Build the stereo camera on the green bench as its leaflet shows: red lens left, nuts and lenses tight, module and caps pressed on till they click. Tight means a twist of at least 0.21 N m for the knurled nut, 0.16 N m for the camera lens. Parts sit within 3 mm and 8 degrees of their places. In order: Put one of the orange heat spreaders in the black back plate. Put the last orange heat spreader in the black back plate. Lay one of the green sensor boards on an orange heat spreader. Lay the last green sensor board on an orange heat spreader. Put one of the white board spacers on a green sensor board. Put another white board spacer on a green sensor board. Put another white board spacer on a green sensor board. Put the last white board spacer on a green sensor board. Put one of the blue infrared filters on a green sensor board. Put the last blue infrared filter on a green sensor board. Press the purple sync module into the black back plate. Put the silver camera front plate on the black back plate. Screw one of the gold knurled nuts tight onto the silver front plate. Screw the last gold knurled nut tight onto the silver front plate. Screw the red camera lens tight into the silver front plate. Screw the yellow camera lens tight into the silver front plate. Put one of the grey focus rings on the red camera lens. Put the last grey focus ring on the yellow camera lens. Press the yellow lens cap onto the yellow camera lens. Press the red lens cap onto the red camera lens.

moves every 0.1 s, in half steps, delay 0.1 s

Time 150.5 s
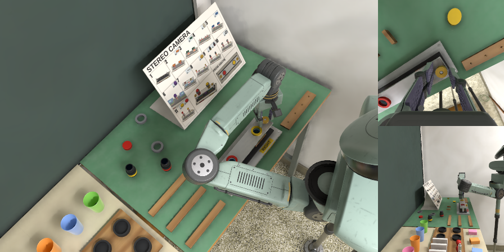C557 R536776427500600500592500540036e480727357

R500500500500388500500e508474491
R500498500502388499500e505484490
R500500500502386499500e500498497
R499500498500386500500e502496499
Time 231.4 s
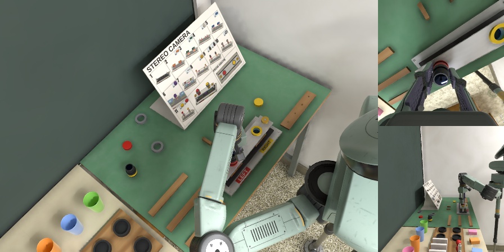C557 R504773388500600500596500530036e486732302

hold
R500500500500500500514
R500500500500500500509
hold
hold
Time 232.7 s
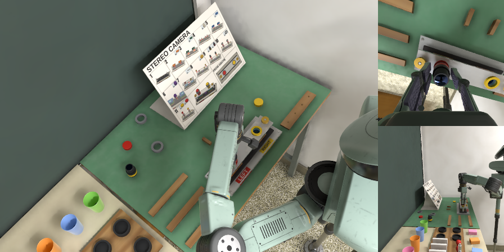C557 R504773388500600499529501596045e492719299

R501500502500392500500e500498497
R501498502500388500500e500500500
R500500500500388500500e502498499
R499500498500388500500e500502497
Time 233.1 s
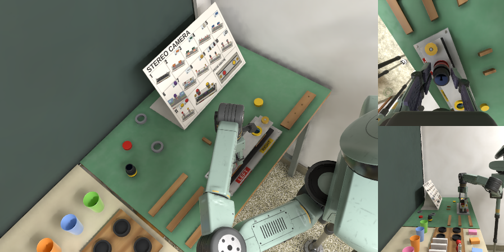C557 R504773388500600500448500586045e492719299

R500500500500390500500e496508501
R498500501500388500500e498502501
R498500501500388500500e500500500
R500500500500390500500e497506503
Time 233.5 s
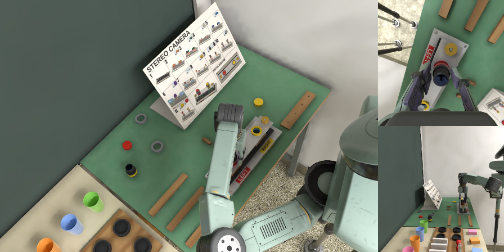C557 R504773388500600500402500518045e492719299

R500500500500388500500e503496500
R500500500500388500500e503496500
R500500500500390500500e500502500
R500500500500390500500e500500500
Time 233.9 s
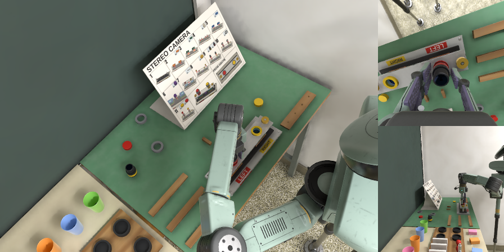C557 R504773388500600500421500438045e493719298

R499500498500388500500e501498502
R499500498500392500500e498504501
R500500500500388500500e498502501
R500500500500390500500e501498502
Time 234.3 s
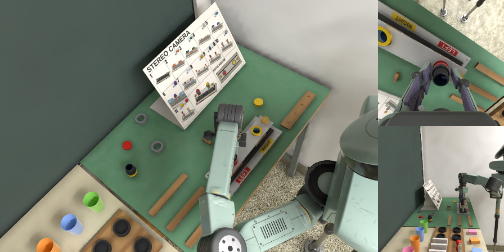C557 R504773388500600500493500400045e492719298

R502500499500392500500e503496500
R502500499500414500500e498502501
R500500500500440500481
R500500500500470500500
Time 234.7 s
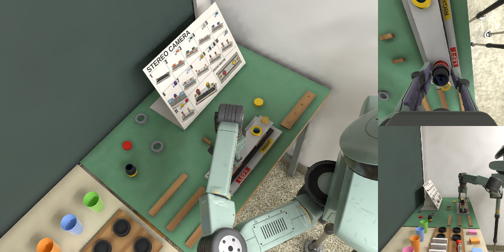C557 R504773388500600500564500423045e493719298

hold
R500500500
hold
hold
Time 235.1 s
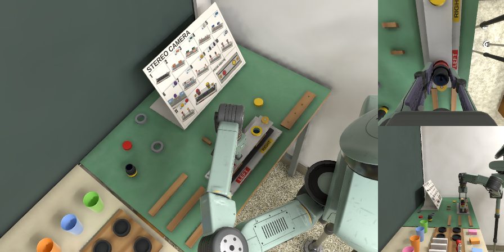C557 R504773388500600500573500432036e493717298

hold
hold
R500500500500508500500
R500500500499548498500e482532507
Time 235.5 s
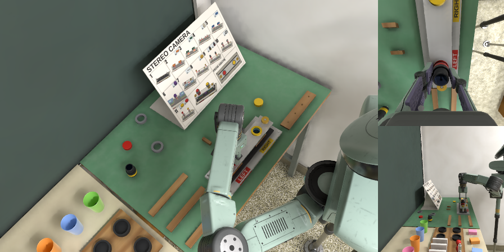C557 R504773388500600500573500432036e493717298

R500500500499592498500
R500500500500612500500
R500500500500616500500e484534511
R500500500499618498500e494510505
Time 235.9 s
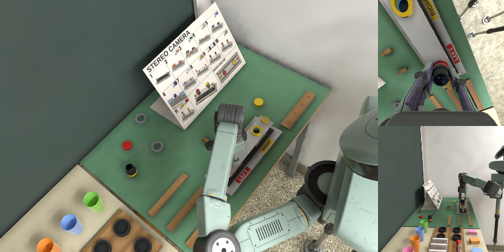C557 R504773388500600500524500403036e489727300

R501500502500618500500e497504503
R501500502500618500500e501496502
R501500502500618500500e498502504
R502500499500616500500e497508503
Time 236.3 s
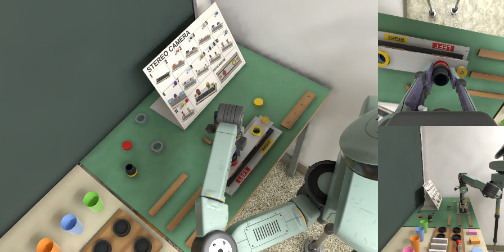C557 R504773388500600500440500420036e488728300

R502500499500618500500e502496499
R502500499498616501500e503490500
R502500499500614500500e498504501
R502500499500616500500e498504501
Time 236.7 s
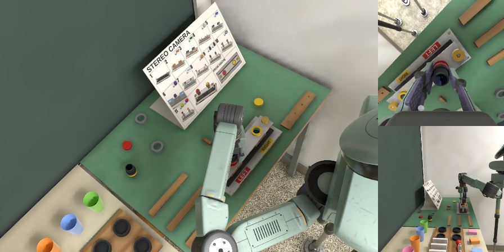C557 R504773388500600500400500507036e488729301

R502500499500616500500e500500503
R502500499500616500500e500500500
R502500499500618500500e503494497
R502500499500618500500e503494497
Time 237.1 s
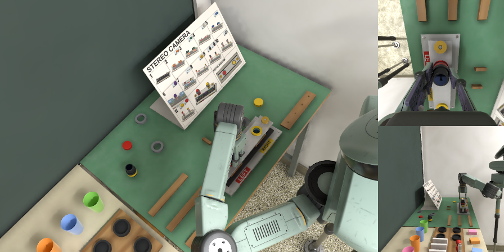C557 R504773388500600500433500574036e488729301

R500500497500616500500e500502497
R500500497500616500500e502498496
R500500497501618502500e500504497
R499500498500620500500e497508500
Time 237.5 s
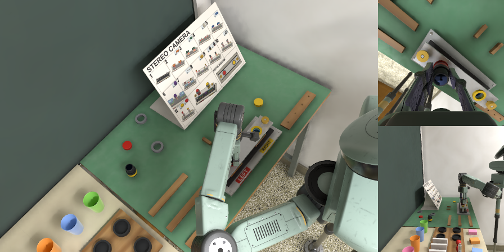C557 R504773388500600500514500599036e488728301

R502500499500616500500e502498499
R499500498498594501500e501496502
R500500497498566501500
R499500498500536500500
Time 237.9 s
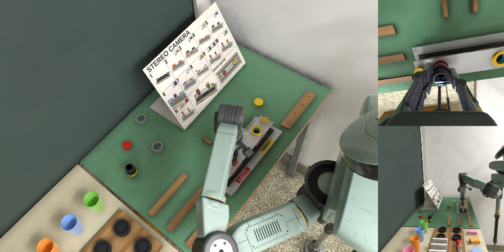C557 R504773388500600500580500560036e488728300

R499500498500516500500
hold
hold
R499500498499520498500
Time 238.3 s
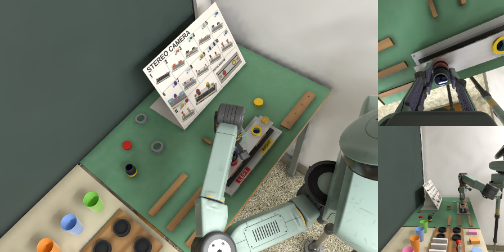C557 R504773388500600501589500546036e487730301

R499500498499536498500
R499500498500530500500
hold
R499500498498506501500
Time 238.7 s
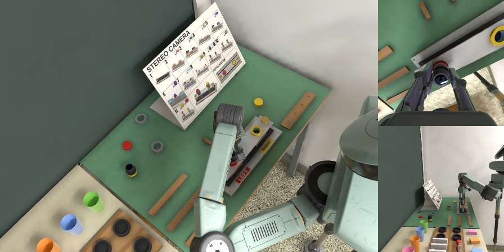C557 R504773388501600500595499532036e486733302

hold
hold
R499500498500502500514
R499500498500502500511
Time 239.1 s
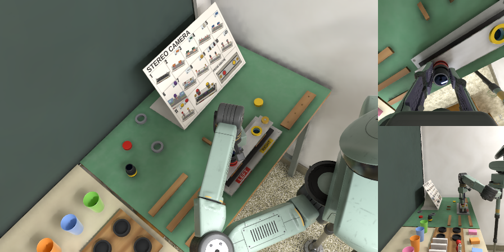C557 R504773388500600500595500531036e486733302

hold
hold
R501500502
hold
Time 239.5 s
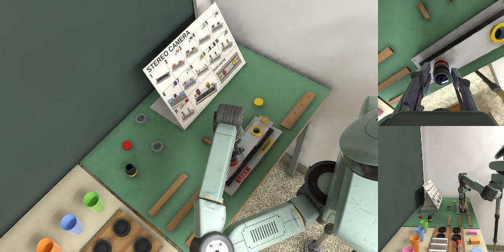C557 R504773388500600500595500530047e486734302

hold
hold
R500486500
R500470500
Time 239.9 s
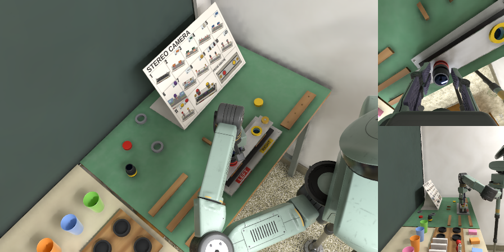C557 R504773388500600500596500530047e486733302

R500452500
R497440500500494500511e510460502
R483444499500480500500
R463458500498464501500
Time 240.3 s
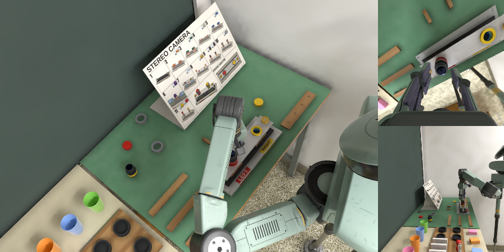C557 R503762388500600500594500533049e487728303

R435476501500448500500
R411488500500436500500
R397498499500426500500
R391508501500422500500
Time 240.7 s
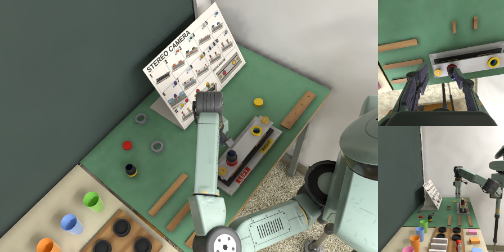C557 R487757388500600500572500569058e490722301

R391514501500424503500e505480509
R391514501500424503500
R391512501500422503500
R391514501500424503500
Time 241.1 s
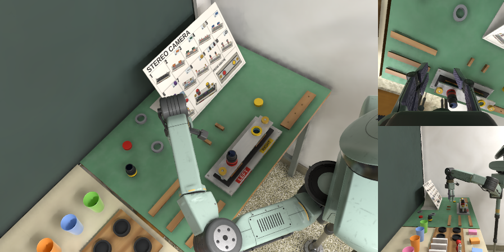C557 R464759388501600500522500598058e490718304

R388514501500422503500
R391514501501424502500
R391516501500424503500
R392518500500424503500
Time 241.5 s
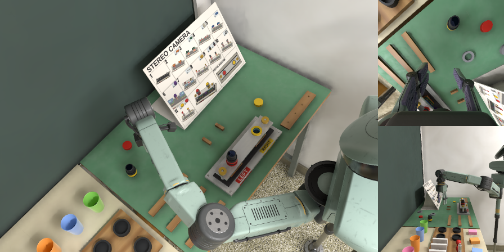C557 R439762388502600500464501593058e487717312

R395524500500424503500
R399532502500426503500
R423540503500438503500
R446544501498450504500
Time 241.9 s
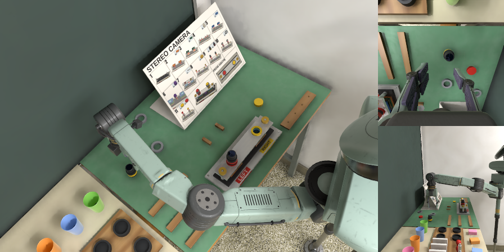C557 R417768388502600500420501560058e482721326

R472536501498468504500
R491526502500486503500
R498516501
hold
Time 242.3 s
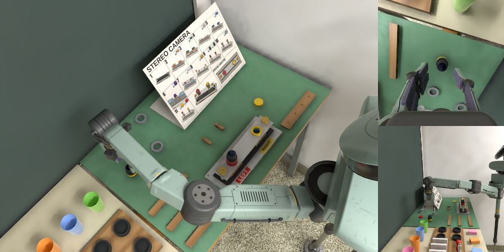C557 R412774388500600500409501542058e480725330

hold
R500502500
hold
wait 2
R500510503
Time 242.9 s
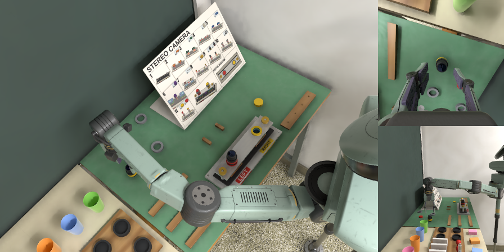C557 R412775388500600500410500543058e480725330

R497522505
R498538504
R500552503
R500552500
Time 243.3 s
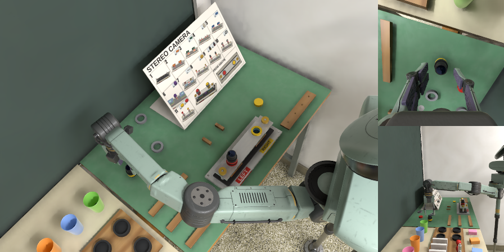C557 R412781389500600500410500543058e479727330

R500542500
R500528500
R500516500
hold
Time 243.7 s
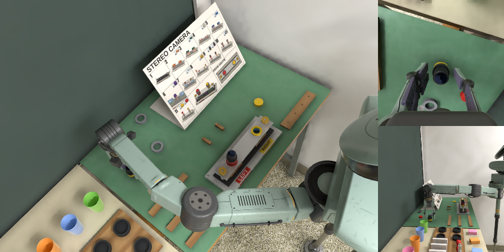C557 R412789389500600500410500543058e478731328

hold
R500500500500500500469
hold
hold
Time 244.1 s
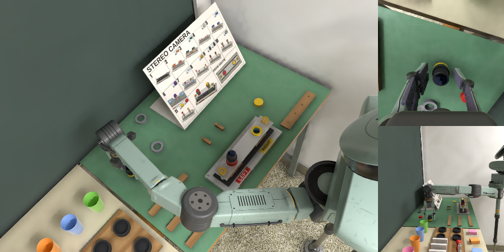C557 R412790389500600500410500543057e478732328

hold
hold
hold
hold
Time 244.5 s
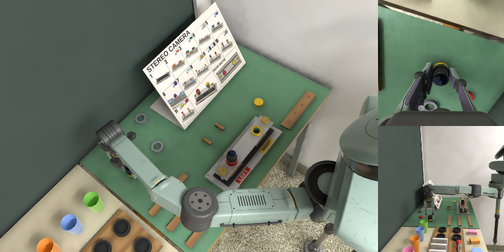C557 R412790389500600500410500543036e478732328

hold
hold
hold
hold
